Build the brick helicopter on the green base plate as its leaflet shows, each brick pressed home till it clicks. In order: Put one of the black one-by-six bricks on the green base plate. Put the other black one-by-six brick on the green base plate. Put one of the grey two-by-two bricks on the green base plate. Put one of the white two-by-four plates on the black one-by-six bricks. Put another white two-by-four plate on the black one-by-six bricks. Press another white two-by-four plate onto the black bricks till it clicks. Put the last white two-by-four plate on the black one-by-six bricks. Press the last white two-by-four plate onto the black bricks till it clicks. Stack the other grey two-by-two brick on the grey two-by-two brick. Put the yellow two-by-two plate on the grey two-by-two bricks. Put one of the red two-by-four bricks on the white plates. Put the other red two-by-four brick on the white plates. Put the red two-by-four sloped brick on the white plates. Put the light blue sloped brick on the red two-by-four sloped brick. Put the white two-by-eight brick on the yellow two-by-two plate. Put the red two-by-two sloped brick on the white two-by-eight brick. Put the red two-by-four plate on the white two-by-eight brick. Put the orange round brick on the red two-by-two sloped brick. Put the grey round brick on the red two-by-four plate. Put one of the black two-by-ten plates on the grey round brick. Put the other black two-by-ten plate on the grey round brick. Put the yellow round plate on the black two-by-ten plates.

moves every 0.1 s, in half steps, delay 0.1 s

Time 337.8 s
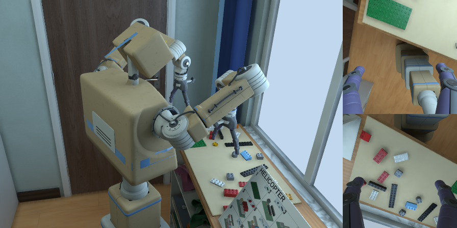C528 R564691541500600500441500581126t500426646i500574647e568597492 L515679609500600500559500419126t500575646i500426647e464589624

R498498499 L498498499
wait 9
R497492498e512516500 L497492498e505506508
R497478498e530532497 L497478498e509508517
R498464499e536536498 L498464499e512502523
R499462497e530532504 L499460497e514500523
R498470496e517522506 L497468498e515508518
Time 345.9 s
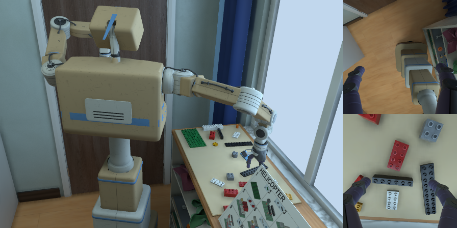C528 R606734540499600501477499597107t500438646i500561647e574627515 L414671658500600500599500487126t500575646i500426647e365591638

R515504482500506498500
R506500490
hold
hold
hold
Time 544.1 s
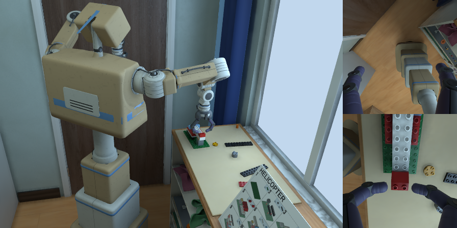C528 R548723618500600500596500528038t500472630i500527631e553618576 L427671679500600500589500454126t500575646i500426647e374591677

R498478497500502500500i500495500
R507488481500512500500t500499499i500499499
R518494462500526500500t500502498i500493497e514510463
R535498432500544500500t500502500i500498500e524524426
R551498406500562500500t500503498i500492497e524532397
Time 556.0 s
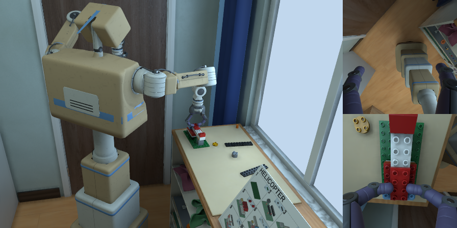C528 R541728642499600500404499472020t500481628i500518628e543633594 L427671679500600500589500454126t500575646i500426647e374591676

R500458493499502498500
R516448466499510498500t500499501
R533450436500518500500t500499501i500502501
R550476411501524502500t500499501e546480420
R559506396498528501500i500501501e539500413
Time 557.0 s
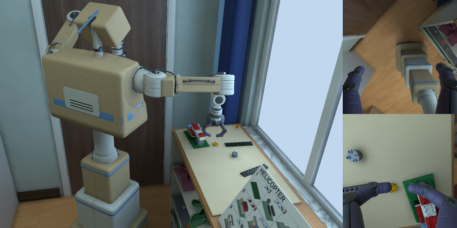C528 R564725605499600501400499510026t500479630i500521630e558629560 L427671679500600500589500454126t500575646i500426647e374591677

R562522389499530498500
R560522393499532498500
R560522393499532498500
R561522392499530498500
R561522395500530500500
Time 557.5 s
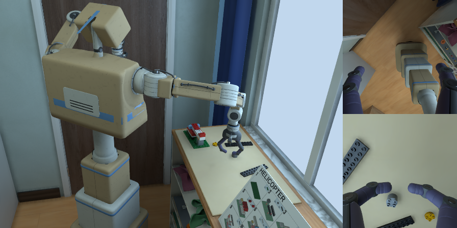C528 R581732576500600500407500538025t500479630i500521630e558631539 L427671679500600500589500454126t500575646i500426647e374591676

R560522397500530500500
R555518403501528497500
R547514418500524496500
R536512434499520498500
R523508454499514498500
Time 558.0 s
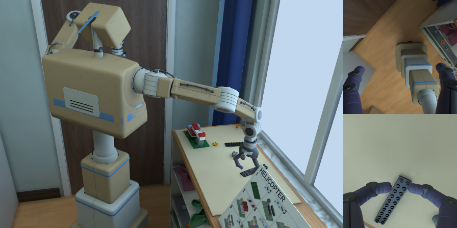C528 R597737552500600500420500560025t500479630i500521630e556633532 L427671679500600500589500454126t500575646i500426647e374591677

R514502470499508498500
R505498485
hold
hold
hold
B502500503
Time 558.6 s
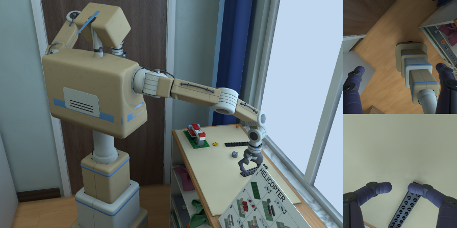C528 R600739546500600500423500564025t500479630i500521630e556635533 L427671679500600500589500454126t500575646i500426647e374591677

B506498513
B513496528
B521495542
B527494553
B532492563
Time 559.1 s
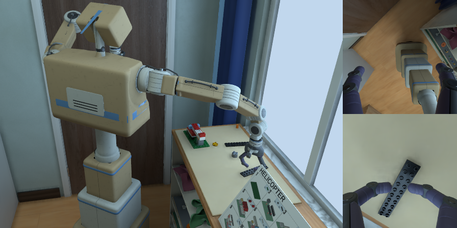C528 R605739563500600500418500558025t500479630i500521630e563635548 L423671682500600500592500461126t500575646i500426647e370591677

B535492572
B537492575
B538492576
B536492572
B532492565
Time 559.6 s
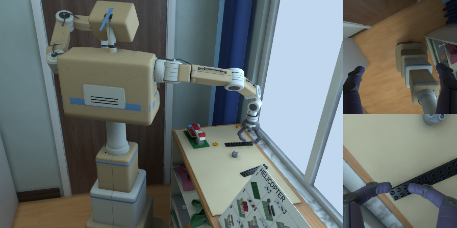C528 R613739632500600500405500533025t500479630i500521630e578635609 L405671696500600500599500488126t500575646i500426647e355591675

B528493557
B522495544
B515496529
B507498514
hold
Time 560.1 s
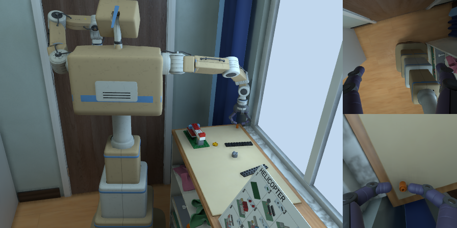C528 R610739671500600499402500517025t500479630i500521630e579635637 L394671701500600500600500504126t500575646i500426647e348591673

hold
hold
hold
R496510504
R494522506
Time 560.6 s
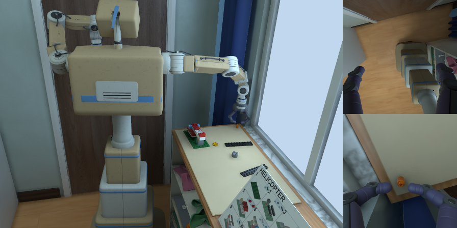C528 R609739672500600500401500517025t500479630i500521630e578635639 L394671701500600500600500504126t500575646i500426647e349591673

R494526504
R496524504
R498518502
R498510498500502500500
hold
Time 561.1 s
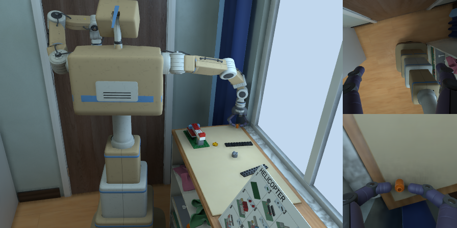C528 R609746674500600500401500517025t500479630i500521630e576641644 L394671701500600500600500504126t500575646i500426647e349591673

hold
hold
hold
R496496498
R496496502
hold
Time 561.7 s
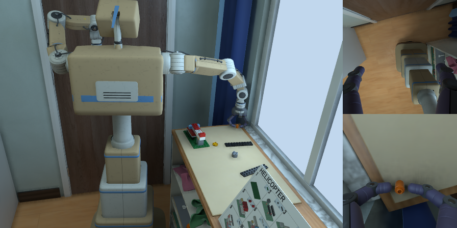C528 R609746674500600500402500518025t500479630i500521630e576641644 L394671701500600500600500504126t500575646i500426647e349591673

hold
hold
R498486496
R498476496
R498466498
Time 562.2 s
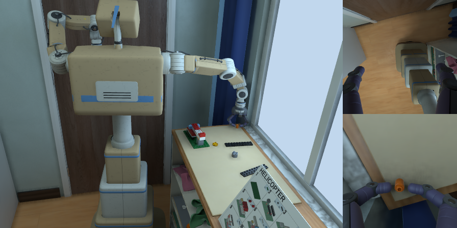C528 R609745674500600500402500518025t500479630i500521630e576640644 L394671701500600500600500504126t500575646i500426647e349591673

R496464498
R496470496
R498480496
R498488498
hold
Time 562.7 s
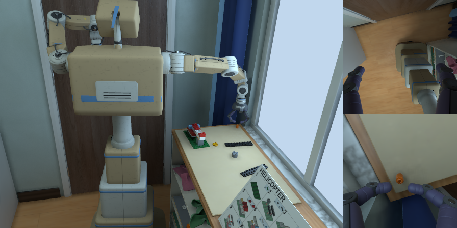C528 R609739674500600500402500518025t500479630i500521630e578636641 L394671701500600500600500504126t500575646i500426647e349591673

hold
hold
R496508496
R496522496
R498528494
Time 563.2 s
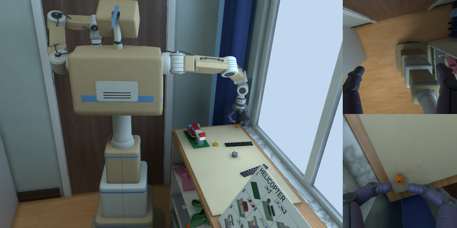C528 R609740674500600500402500518025t500479630i500521630e577636641 L394671701500600500600500504126t500575646i500426647e349591673

R500524494
R498518496
R498510496502500498500
hold
hold
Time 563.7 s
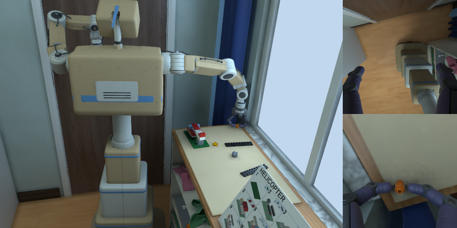C528 R609746674500600500402500518025t500479630i500521630e576640643 L394671701500600500600500504126t500575646i500426647e349591673

R496496498
hold
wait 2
Rt500505500i500495500
hold
Rt500505500
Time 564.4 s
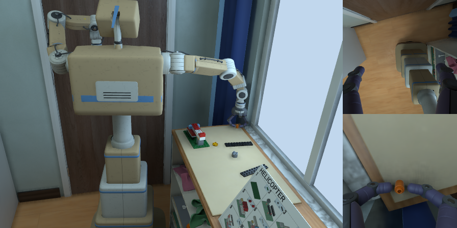C528 R609746674500600500402500517021t500481630i500519630e576640643 L394671701500600500600500504126t500575646i500426647e349591673

Rt500503500i500495500
Ri500495500
Rt500497500
Rt500499499i500498499
Rt500503498i500496497
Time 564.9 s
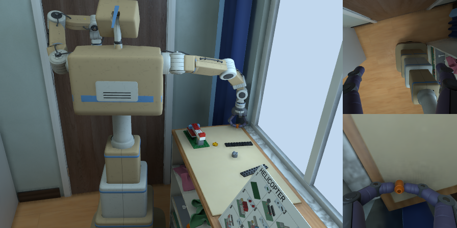C528 R609746674500600500402500518014t500483630i500513631e576640643 L394671701500600500600500504126t500575646i500426647e349591673

Rt500507497i500493496
Ri500493496
R496486496500498500500t500506498i500491496
R492468496500496500500
R468454502500480500500t500506498
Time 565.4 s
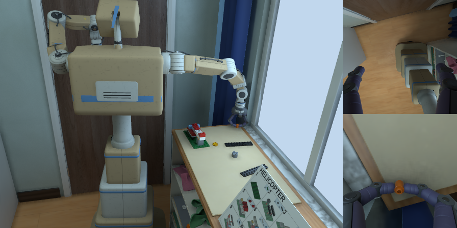C528 R609745674500600500401500517011t500485629i500513630e576640643 L394671701500600500600500504126t500575646i500426647e349591673

R426450508500450500500
R392452511500426500500t500506497
R376458512500416502500
R373464514498412502500
R369466516498410502500
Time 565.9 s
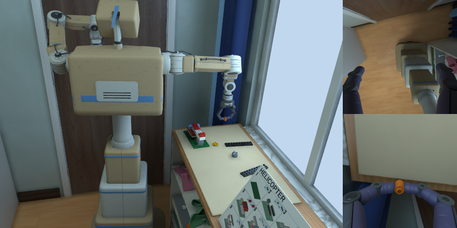C528 R586734676501600501407501462011t500486629i500513630e580631633 L393671701500600500600500504126t500575646i500426647e349591673

R369466516498410502500
R371466514498410502500
R372466512498412502500e487494557
R377468514500416502500
R389470513500424500500
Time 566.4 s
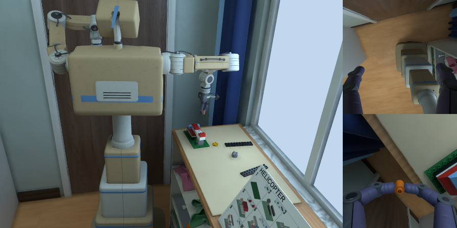C528 R549724681501600501472501404011t500486629i500513630e577630643 L394671701500600500600500504126t500575646i500426647e349591673

R408476508498438500500
R432480505498454502500
R454486502498470502500
R472492499500482500500
R488496499500494500500
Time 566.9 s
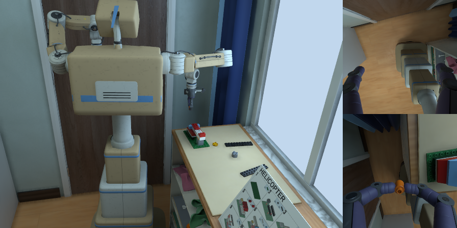C528 R533720682500600500509500400011t500486629i500513630e573629654 L394671701500600500600500504126t500575646i500426647e349591673

hold
hold
hold
hold
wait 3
B498500496
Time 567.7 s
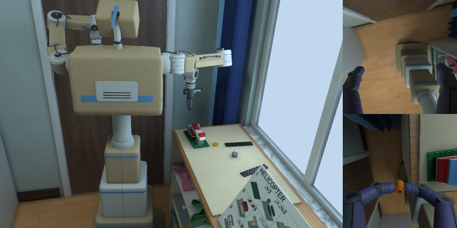C528 R533720683500600500510500401011t500486629i500513630e572629655 L394671701500600500600500504126t500575646i500426647e349591673

B491500484
B481500467
B472500451
R499496490 B465501439
L499496492 B462501434
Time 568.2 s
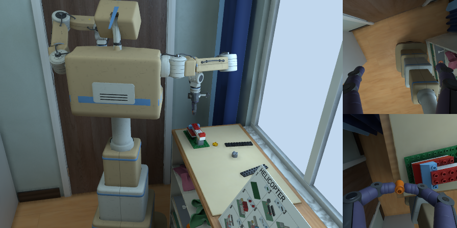C528 R540720663500600500499500400011t500486629i500513630e576629635 L404671697500600500600500493126t500575646i500426647e355591673

B461501432
B465501438
B471501449
B478500462
B488500480
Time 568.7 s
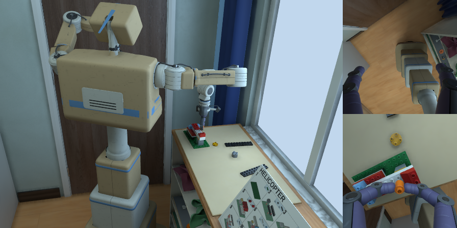C528 R549720622500600500478500403011t500486629i500513630e577629587 L423671684500600500596500472126t500575646i500426647e370591672

hold
hold
hold
hold
hold
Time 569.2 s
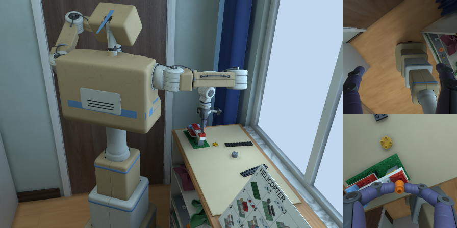C528 R549721618500600500476500403011t500486629i500513630e576629579 L425671683500600500595500470126t500575646i500426647e373591672

hold
hold
hold
hold
hold
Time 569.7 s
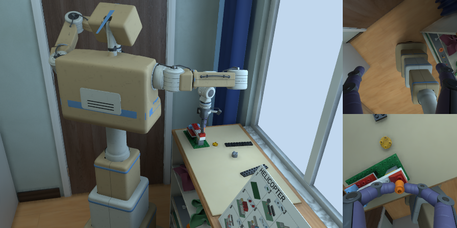C528 R549721618500600500476500403011t500486629i500513630e576629579 L425671683500600500595500470126t500575646i500426647e373591672

R500498496
R505500496500498500500
R505500496
R501502497
R497502499
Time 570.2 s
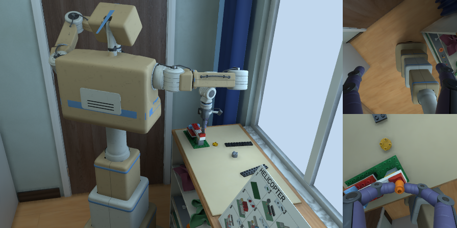C528 R550721617500600500476500403011t500486629i500513630e576630578 L425671683500600500595500470126t500575646i500426647e373591672

R496500500
hold
R497500499
hold
hold
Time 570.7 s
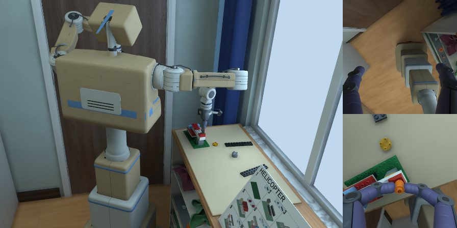C528 R550722618500600500477500403011t500486629i500513630e576630578 L425671683500600500595500470126t500575646i500426647e373591672

hold
R497496497
hold
R497498499499500498500
R496498500497500497500
R495500498
hold
R497500497
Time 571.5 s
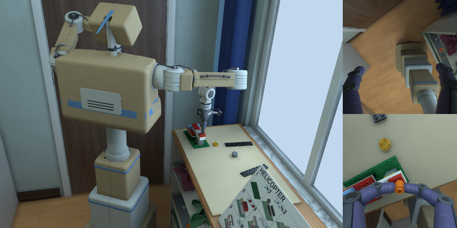C528 R550722618501600498476499403011t500486629i500513630e576630580 L425671683500600500595500470126t500575646i500426647e373591672

R497502499
R497502499
R497502499
hold
Rt500504499i500490495
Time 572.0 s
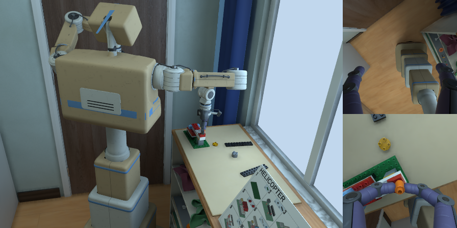C528 R550723617501600499477499403010t500486629i500513630e576631580 L424671683500600500595500470126t500575646i500426647e373591672

hold
hold
R497498499
R497494499
R500494500
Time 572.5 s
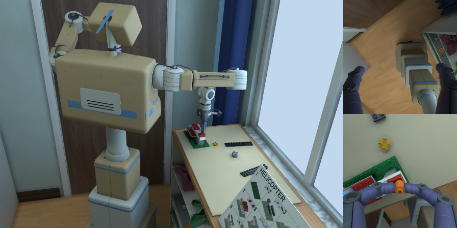C528 R550723617501600499477499403011t500486629i500513630e576631580 L424671683500600500595500470126t500575646i500426647e373591672

hold
hold
R497500499
R497502499
hold
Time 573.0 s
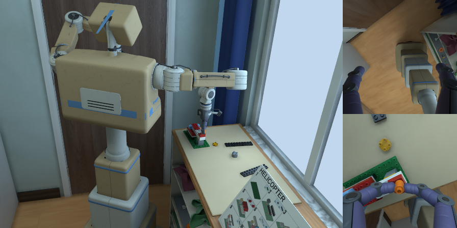C528 R550723618501600498477499403011t500485630i500513630e576630580 L425671683500600500595500470126t500575646i500426647e373591672

R497500499
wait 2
R497496499
R497494499
R497494497
Rt500506497
R495496498
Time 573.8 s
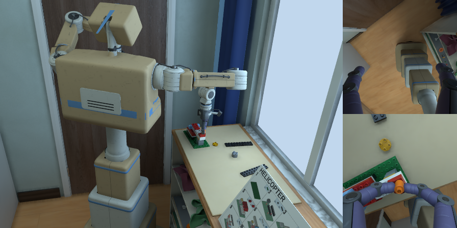C528 R550723618501600498477499403011t500485630i500512630e576631580 L425671683500600500595500470126t500575646i500426647e373591672

R496498500
R497500499
R497502499
hold
hold
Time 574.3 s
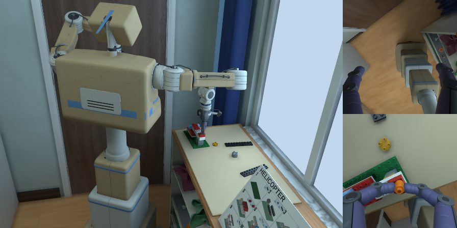C528 R550723618501600498476499403011t500486629i500513630e576631580 L424671683500600500595500470126t500575646i500426647e373591672

hold
R497496499
R497494499
R497494499
R495494498
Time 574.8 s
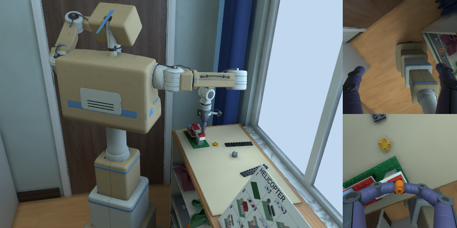C528 R550723618501600498477499403011t500486630i500513630e576631580 L425671683500600500595500470126t500575646i500426647e373591672

R495496498
R497500499
R497502499
hold
R497500499
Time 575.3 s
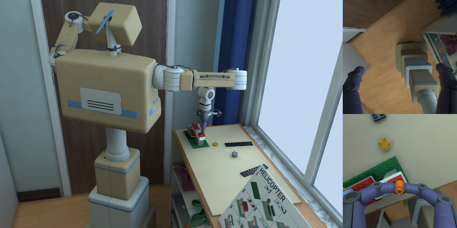C528 R549724618501600498477499403011t500486629i500513630e576631580 L424671683500600500595500470126t500575646i500426647e373591672

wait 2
R497496499
R497494499
R497494497
R495494498
R495496498
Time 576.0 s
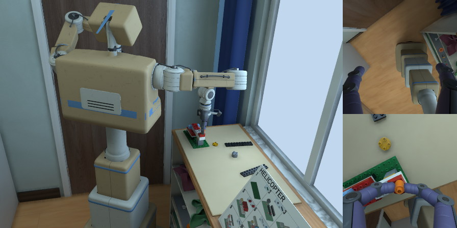C528 R549723617501600498476499403011t500486630i500513630e576631580 L425671683500600500595500470126t500575646i500426647e373591672

R496498500
R497502499
hold
hold
R497496499
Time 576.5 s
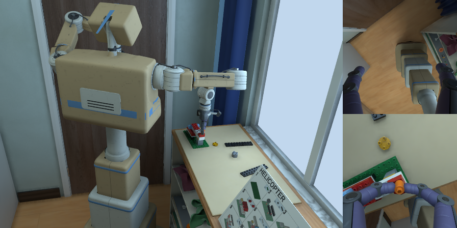C528 R549724618501600498477499403011t500486629i500513630e576631580 L424671683500600500595500470126t500575646i500426647e373591672

R497494499
hold
R495494498
R495496498
R497500497
hold
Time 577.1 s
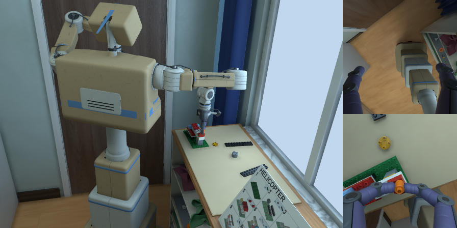C528 R549723618501600498477499403011t500486630i500513630e576631580 L425671683500600500595500470126t500575646i500426647e373591672

R497500499
hold
R497500499
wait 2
R497496499
R497494499
R495494498
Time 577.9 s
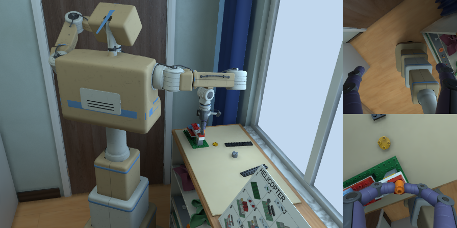C528 R549724618501600498477499403011t500486629i500513630e576631580 L425671683500600500595500470126t500575646i500426647e373591672

R493494499
R493496499
R496498500
R497500499
R497500499
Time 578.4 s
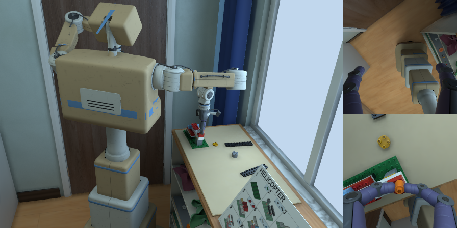C528 R548723618501600498477499403011t500486630i500513630e576631581 L425671683500600500595500470126t500575646i500426647e373591672

R497502499
hold
R497502499
hold
hold
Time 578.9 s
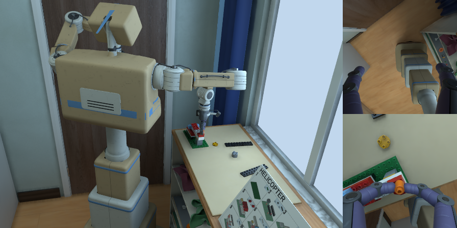C528 R548724618501600498476499403010t500486629i500513630e576631581 L425671683500600500595500470126t500575646i500426647e373591672

hold
R497496497
R497494497
hold
R493494499
hold
R496496500
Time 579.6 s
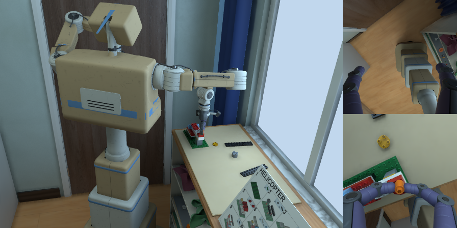C528 R548724618501600498476499403011t500486630i500513630e576631581 L425671683500600500595500470126t500575646i500426647e373591672

R497498499
R497500499
R497502499
hold
R497500499
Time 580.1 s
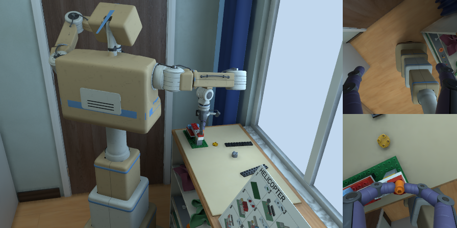C528 R548724618501600498477499403010t500486629i500513630e576631581 L424671683500600500595500470126t500575646i500426647e373591672

hold
hold
R497502499
R498504496
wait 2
R499498498t500503499i500495498
R499494498t500501500i500499500
